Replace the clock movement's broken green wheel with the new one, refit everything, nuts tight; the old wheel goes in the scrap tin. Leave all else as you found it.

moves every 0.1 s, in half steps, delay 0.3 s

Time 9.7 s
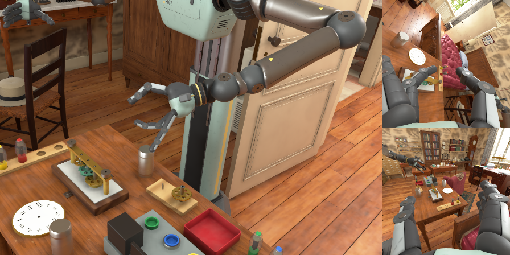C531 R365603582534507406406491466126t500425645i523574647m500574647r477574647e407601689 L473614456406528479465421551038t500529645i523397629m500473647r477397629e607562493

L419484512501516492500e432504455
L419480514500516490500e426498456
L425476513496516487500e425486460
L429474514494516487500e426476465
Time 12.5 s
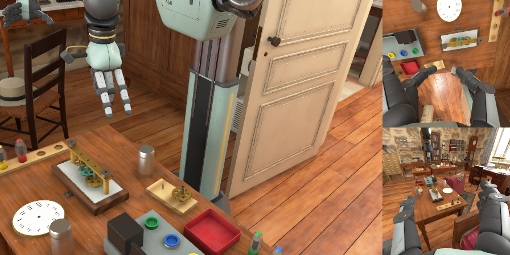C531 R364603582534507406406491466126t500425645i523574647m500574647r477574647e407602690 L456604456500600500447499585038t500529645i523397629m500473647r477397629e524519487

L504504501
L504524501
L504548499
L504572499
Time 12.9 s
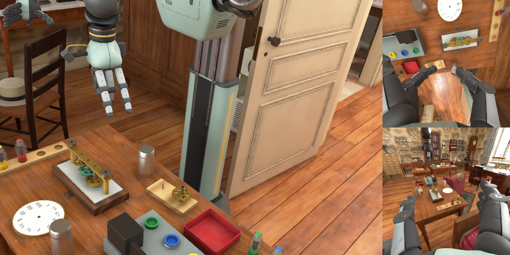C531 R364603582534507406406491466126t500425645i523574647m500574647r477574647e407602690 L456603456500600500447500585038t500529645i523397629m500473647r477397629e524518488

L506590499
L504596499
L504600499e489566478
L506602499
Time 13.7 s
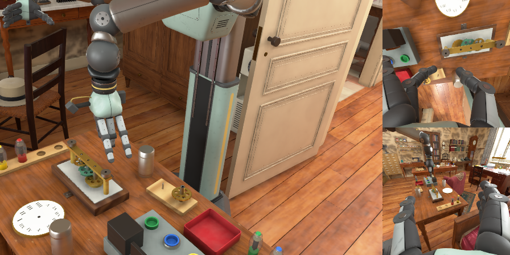C531 R364603582534507406406491466126t500425645i523574647m500574647r477574647e407601690 L456638455500600500448500585038t500529645i523397629m500473647r477397629e522536481

L504528499
L504516499
L504508501
hold
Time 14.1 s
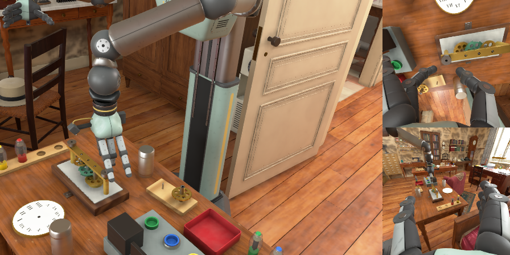C531 R364603582534507406406491466126t500425645i523574647m500574647r477574647e407601690 L456651455500600500448500585038t500529645i523397629m500473647r477397629e520544479

hold
hold
hold
hold
L502514500500502500500t500499500m500501500
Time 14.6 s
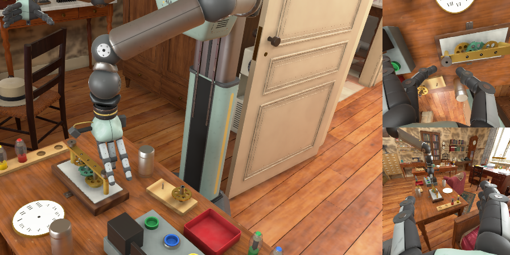C531 R364603582534507406406491466126t500425645i523574647m500574647r477574647e407601690 L457652455500600500448500585038t500529645i523397629m500473647r477397629e520546479

L500530500t500498500
L502534500500504500500t500496499i500501501m500507498r500501501
L502526500t500499500i500500499m500501500r500500499
L502524500i500500499r500500499
L502520500i500499499r500499499
hold
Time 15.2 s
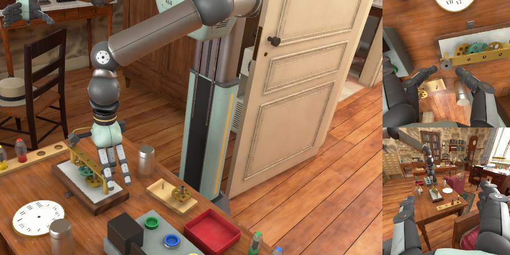C531 R364603582534507406406491466126t500425645i523574647m500574647r477574647e407601690 L456658455500600500450500586033t500527645i523398629m500477646r477398629e518550479

L504502501m500499500
hold
Lt500497500m500504500
Lt500495500m500505500
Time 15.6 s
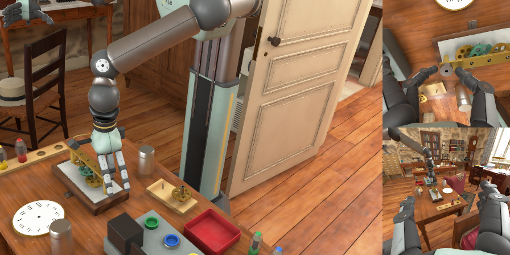C531 R364603582534507406406491466126t500425645i523574647m500574647r477574647e407601690 L456662455500600500450500586034t500527645i523397628m500475647r477397628e517552479

Lm500505500
Lt500495500m500505500
Lt500495500m500505500
Lt500499500m500501500
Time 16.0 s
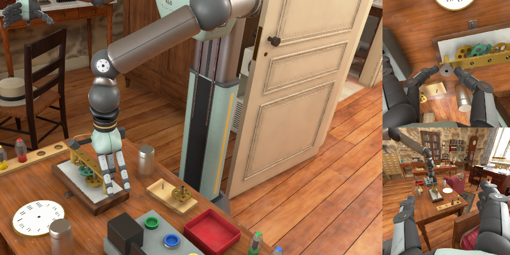C531 R364603582534507406406491466126t500425645i523574647m500574647r477574647e407601690 L456662455500600500450500586028t500525645i523397629m500478647r477397629e517552479

Lt500489496i500503503m500517493r500503503
Lt500479491i500506505m500532484r500506505
Lt500472486i500506505m500541475r500506505
Li500506505m500539476r500506505
L502498500500496500500t500472486i500506505m500540476r500506505
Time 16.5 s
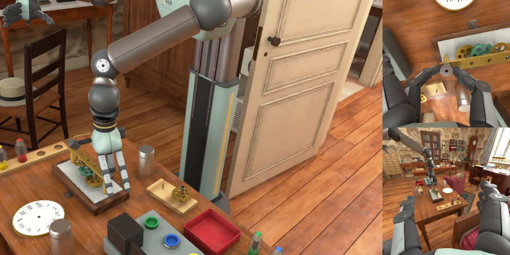C531 R364603582534507406406491466126t500425645i523574647m500574647r477574647e407601690 L456662455500600500450500586022t500522645i523398630m500482646r477398630e517552479

L502498500500490500500i500506505r500506505
L502498500500464500500i500507505r500507505e505518495
L502496500500428500500
L502496498500404500500
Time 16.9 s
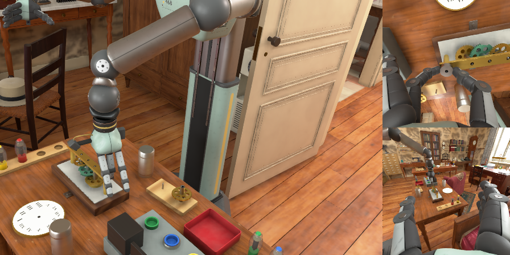C531 R364603582534507406406491466126t500425645i523574647m500574647r477574647e407601690 L456662455500600500447500585020t500520644i523406636m500483646r477406636e517552479

L502496498500398500500i500503502r500503502
L502496498500394500500t500473487i500503502m500539477r500503502
L502496498500394500500t500474488i500503502m500538478r500503502
L502496498500392500500
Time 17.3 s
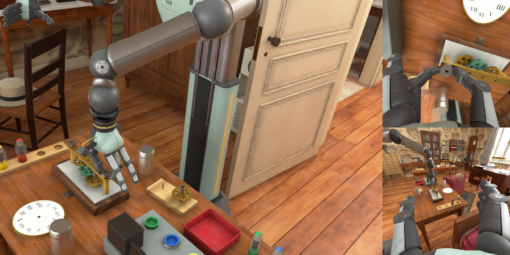C531 R364603582534507406406491466126t500425645i523574647m500574647r477574647e407602690 L456662455500600500411500545020t500520644i523411640m500483646r477411640e519556478

L503496496500394500500t500475488m500537479
L503496496500394500500t500475489
L503496496498396500500m500536480e498512502
L503496496498394500500
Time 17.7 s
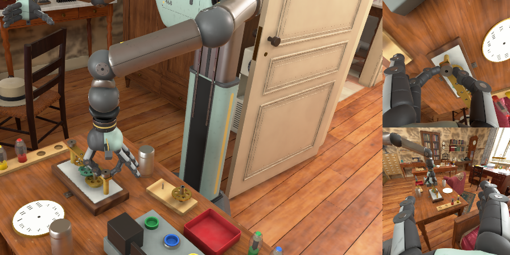C531 R364603582534507406406491466126t500425645i523574647m500574647r477574647e407602690 L456662455500600500405501468020t500520644i523414642m500482646r477414642e521562478

L503496496500394500500t500476489e495498503
L503496496500396500500t500477490m500535481
L503496496498396500500e493496503
L505496497498394500500t500479491m500534482
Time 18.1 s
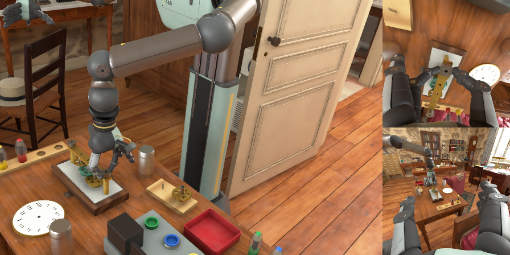C531 R364603582534507406406491466126t500425645i523574647m500574647r477574647e407602690 L456662455500600500456500410020t500520644i523414642m500482646r477414642e521565478

L504496499500394500500t500480491m500533483e496498501
L504496499500396500500t500480492m500532484r500499499e492496501
L504496499500394500500e494496501
L502496498500394500500t500481492r500500499e495500503
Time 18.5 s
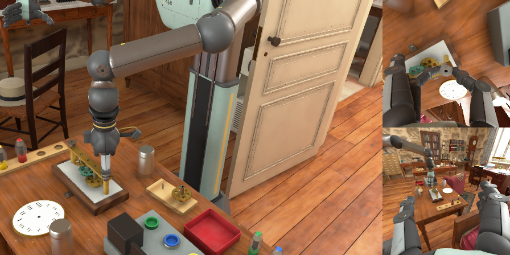C531 R364603582534507406406491466126t500425645i523574647m500574647r477574647e407602690 L456662455500600500541500409020t500520644i523414642m500482646r477414642e522565477

L504496499500394500500r500502501e496502501
L504498499498396500500m500531485r500504502e494502501
L504498499500394500500t500481492m500530485r500506503e496502501
L502496498500396500500r500504502e493498503
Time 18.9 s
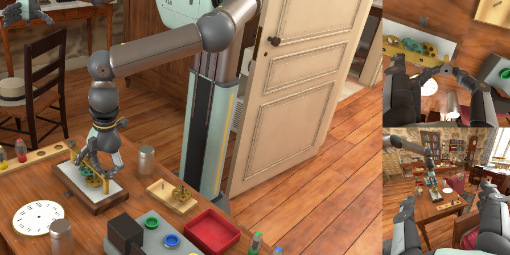C531 R364603582534507406406491466126t500425645i523574647m500574647r477574647e407601690 L456662455500600501590500456020t500520644i523414642m500482646r477414641e522565477

L502496498500394500500r500503502e490500500
L502496498500394500500r500503501e492502501
L502496498500396500500e492504501
L502498498500394500500m500529486r500501500
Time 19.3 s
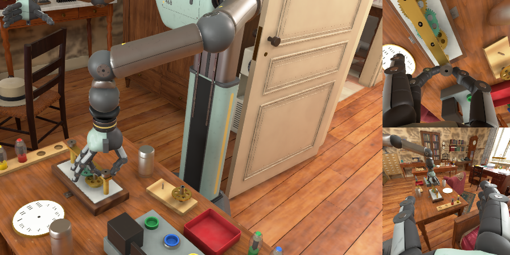C531 R364603582534507406406491466126t500425645i523574647m500574647r477574647e407601690 L456662455500600500595500533020t500520644i523414642m500482646r477419644e522565477

L502496498500394500500r500501500
L502496498500416500500t500490497m500515495
L502496498500454500500t500499500m500500501r500500501
L502498498500480500500t500500499m500499500r500499500
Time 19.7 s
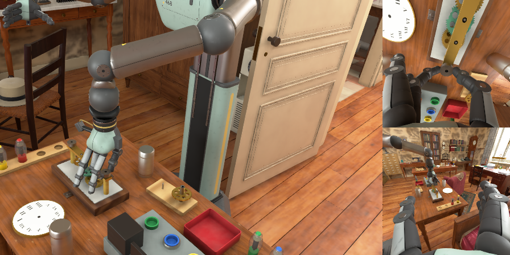C531 R364603582534507406406491466126t500425645i523574647m500574647r477574647e407602690 L456662455500600500543500590021t500521644i523414642m500482646r477422645e522566477

Lt500500499
Lt500500499m500499499
L502498500500500500500m500499500
Lt500502500m500497500
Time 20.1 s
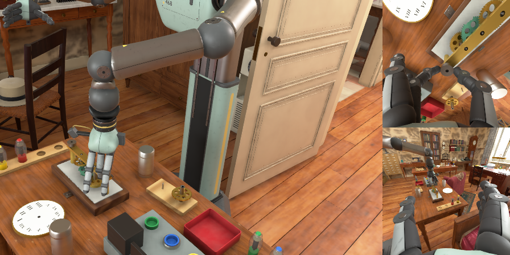C531 R364603582534507406406491466126t500425645i523574647m500574647r477574647e407602690 L456662455500600500513500599024t500523645i523414642m500481647r477421645e522569477

hold
hold
L504498501500546502500e492486499
L504500501500592502500
L504500501500608500500t500499500i500493495m500498500r500489494
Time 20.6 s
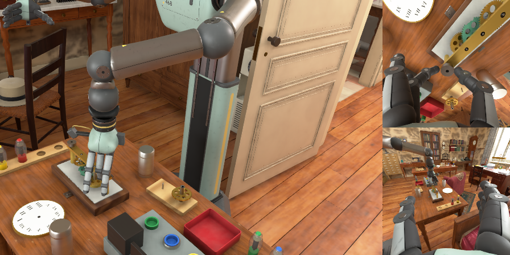C531 R364603582534507406406491466126t500425645i523574647m500574647r477574647e407602690 L456662455500600500512500599029t500525645i523414642m500479646r477422645e522569478

L504500503500608500500t500499500i500492494r500488494
L502498502500610500500i500491494r500486492e490476502
Re496500497 L502498500500610502500i500490492r500489492
L504498501500612500500t500501500i500491493r500490492
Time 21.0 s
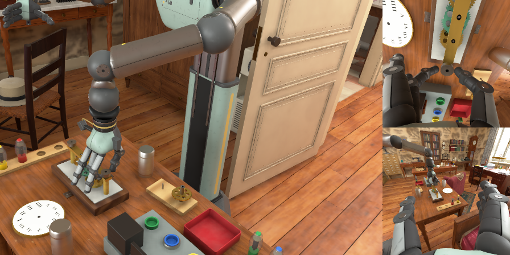C531 R364603582534507406406491466126t500425645i523574647m500574647r477574647e407601690 L456662455500600500569500572030t500525645i523412640m500477646r477417643e522565477

L502496500500612502500r500491492
L506502503500608500500i500496496
L504498501500608500500
L504500501500610500500i500499499r500494495
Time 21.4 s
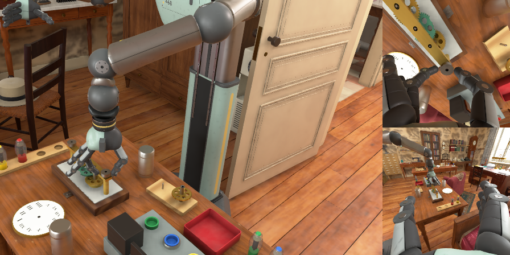C531 R364603582534507406407491466126t500425645i523574647m500574647r477574647e407601690 L456662455500600500600500497031t500525645i523400632m500476647r477405636e520559478

L502498500500608502500i500496496e493496503
L502498500500608502500i500496496e498504500
L504500501500610500500e494506501
L504498501500610500500i500496496e494502501
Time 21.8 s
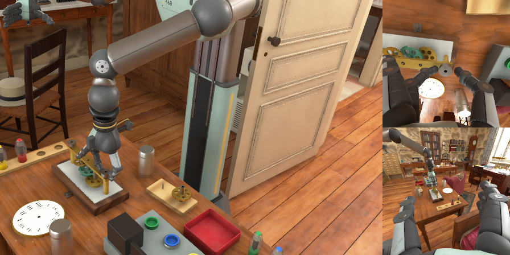C531 R364603582534507406406491466126t500425645i523574647m500574647r477574647e407602690 L456662455500600500566500425032t500526645i523401632m500476647r477401633e518555479

L502498500500608502500i500496496e498504500
L502498500500608502500i500496496e498504500
L504500501500610500500e494504501
L504500501500610500500e491502503
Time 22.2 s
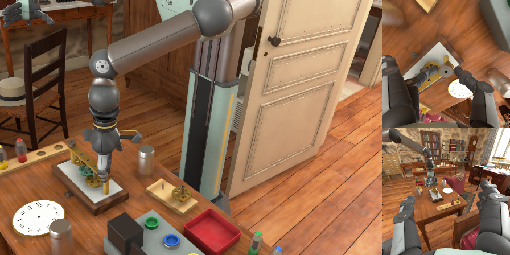C531 R364603582534507406406491466126t500425645i523574647m500574647r477574647e407601690 L456662455500600500480500402032t500526645i523400632m500476647r477397629e519555478

L502498500500610502500e496502501
L502498500500610502500e496502501
L504500501500608500500e491502503
L502498500500610500500e494506499
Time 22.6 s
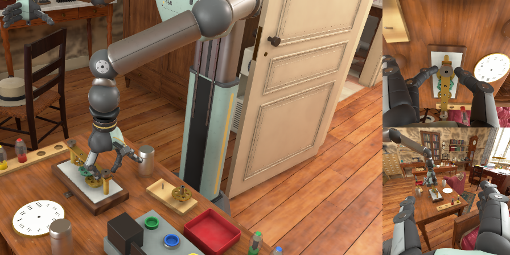C531 R364603582534507406406491466126t500425645i523574647m500574647r477574647e407602690 L456662455500600500420500440032t500526645i523401632m500476647r477397629e518555479

L502498500500610502500
L504500501500612502500e496498501
L504498501500608502500e495508503
L504498501500610500500
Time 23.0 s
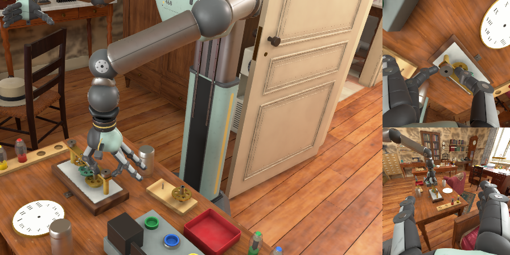C531 R364603582534507406406491466126t500425645i523574647m500574647r477574647e407601690 L456662455500600500404500527032t500526645i523401632m500476647r477397629e518555479

L504500501500604500500t500499500i500497497m500502500
L502498500500568502500t500495500m500505500
L504498503500532502500
L504498501500510500500m500505500
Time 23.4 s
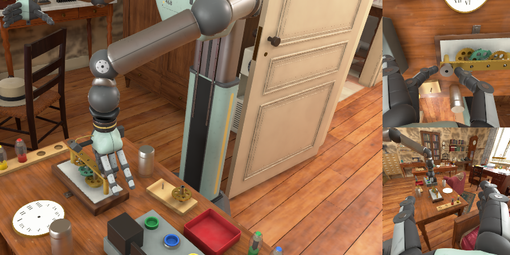C531 R364603582534507406406491466126t500425645i523574647m500574647r477574647e407601690 L456662455501600500445500584032t500526645i523401632m500476647r477397629e518554479

L504500501500500500500t500499500m500502500
L502500500500492500500t500493498i500498498m500512496r500502502
L502498500500480500500t500486495i500501501m500521491r500505504
L502498500500446500500t500483493i500504503m500526488r500508507
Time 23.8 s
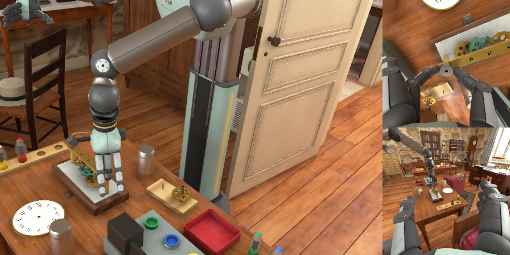C531 R364603582534507406406491466126t500425645i523574647m500574647r477574647e407601690 L456662455500600500466500594025t500522645i523401633m500480647r477397629e517552479

L502498500500410500500i500505504
L502498500500394500500t500482493i500506504m500526488r500506505
L502496498500390500500i500506504r500507505
L502496498500392500500
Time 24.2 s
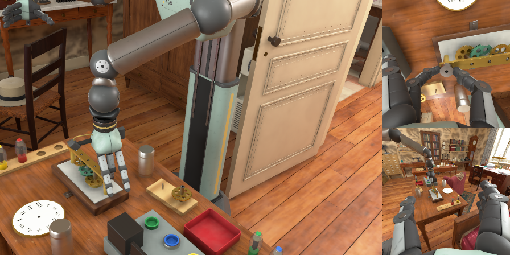C531 R364603582534507406406491466126t500425645i523574647m500574647r477574647e407601690 L456662455500600500433500574021t500521644i523405636m500482646r477403634e518555479

L502498498500392500500i500506504
L502496498500390500500i500506503r500503502
L502496498500390500500r500504502
L502496498500392500500
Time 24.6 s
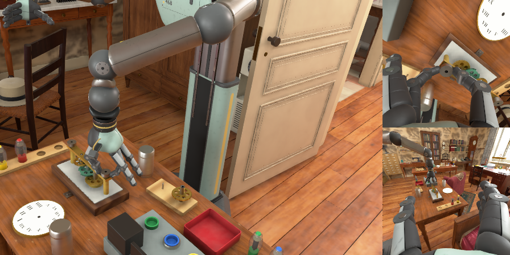C531 R364603582534507406406491466126t500425645i523574647m500574647r477574647e407601690 L456662455500600500401500512021t500520644i523411639m500482646r477410639e520559478

L502496498500392500500i500504502e496508501
L502496498500390500500i500505502r500504502e492500501
L502496498500390500500t500484494r500505502e492498501
L504496499500390500500
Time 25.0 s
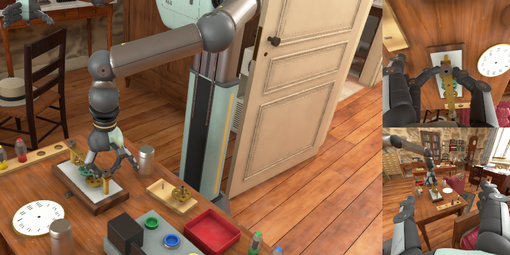C531 R364603582534507406406491466126t500425645i523574647m500574647r477574647e407601690 L456662455500600500424500436021t500520644i523416642m500482646r477414642e522565477

L504496499500390500500i500502501r500504502e496502501
L504498499500390500500r500504502e490494500
L504496499500390500500
L504496501500390500500e496502501
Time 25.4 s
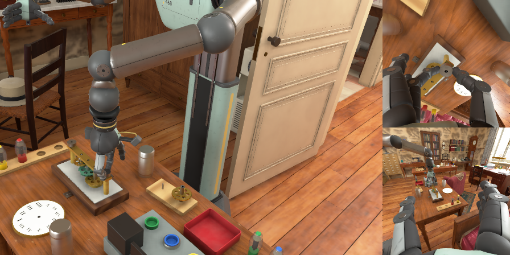C531 R364603582534507406406491466126t500425645i523574647m500574647r477574647e407602690 L456662455500600500494500400021t500520644i523421644m500482646r477419644e522565477

L504498499500390500500e492502501
L504496501500390498500e489496504
L504496501500388500500e492498501
L504498501500390500500e492498501
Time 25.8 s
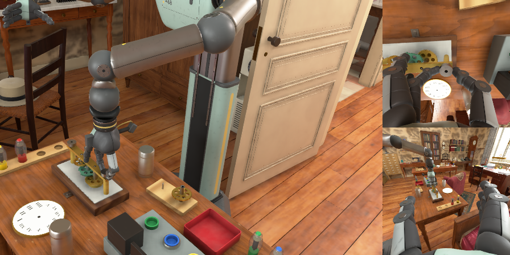C531 R364603582534507406406491466126t500425645i523574647m500574647r477574647e407601690 L456662455500600500569500427021t500520644i523422645m500481646r477422645e522565477

L504496501500390500500
L504496501500388500500e495500503
L504498501502392500500e493496503
L504496501500390500500e495498503
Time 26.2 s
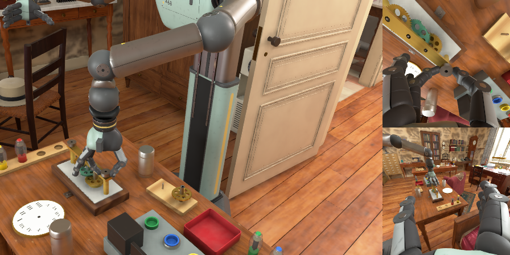C531 R364603582534507406406491466126t500425645i523574647m500574647r477574647e407602690 L456662455500600500600500501021t500520644i523423645m500482646r477422645e522564477

L502496500500388500500
L502496500500390500500
L504496501500396500500t500487495m500520492
L504496501500432500500t500495499m500507498e494508501
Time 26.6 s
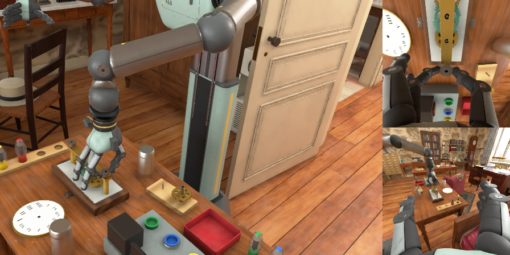C531 R364603582534507406406491466126t500425645i523574647m500574647r477574647e407601690 L456662455500600500568500573021t500520644i523423645m500482646r477422645e522565477

L502498500500468500500t500501500m500499500
L502496500500490500500
L504498501500496502500m500499500
Lt500500499m500499500
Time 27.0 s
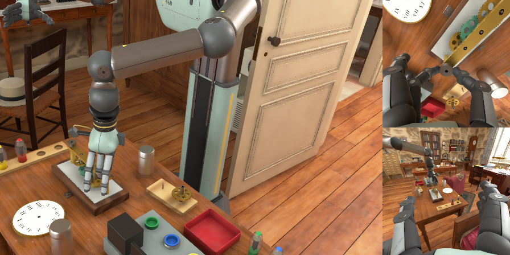C531 R364603582534507406406491466126t500425645i523574647m500574647r477574647e407601690 L456662455500600500513500599022t500521645i523423645m500481646r477422645e523568477

L504500501t500502499m500498499
hold
Lt500502500m500498500
L502498502500508500500t500501500
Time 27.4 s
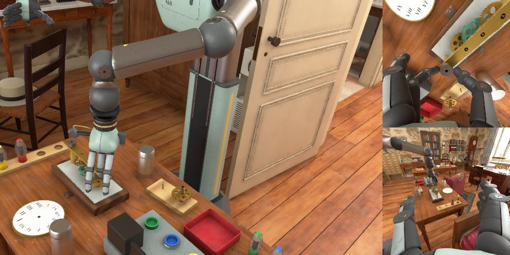C531 R364603582534507406406491466126t500425645i523574647m500574647r477574647e407602690 L456662455500600500510500600026t500523645i523423645m500479646r477422645e523568477

L502498502500546500500i500488494m500498501r500488494
L504500501500588500500i500483491r500486492
L504500501500608500500i500481488r500486492
L504498501500608500500t500501501r500487491e489476504
L502498500500612500500i500492493r500488491
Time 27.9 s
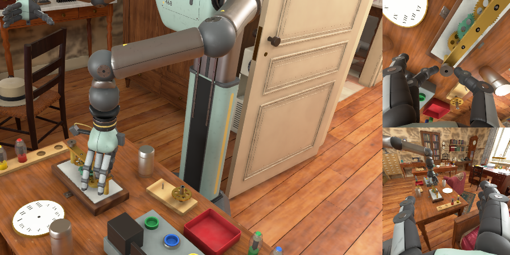C531 R364603582534507406406491466126t500425645i523574647m500574647r477574647e407602690 L456662455500600500533500594030t500525644i523417643m500477646r477417643e523567477

L502498500500612500500i500493495r500491493
L504500503500612500500r500494495
L504498501500610502500e490476502
Re497500495 L504500501500610502500i500499499
